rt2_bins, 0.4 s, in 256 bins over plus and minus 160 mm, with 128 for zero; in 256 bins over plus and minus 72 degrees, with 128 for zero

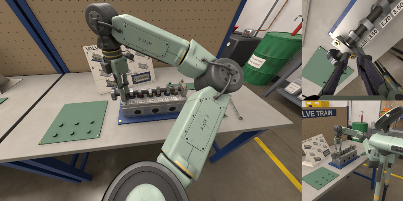R 608 77 175, 0 0 -100, -75 -66 0, 21. Base. Head -7 45. Camera 237 -10 459, 70 -9 -70, -12 -99 0

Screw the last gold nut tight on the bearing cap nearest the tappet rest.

0 129 129 128 128 128 217 211 128 128 128 128 128
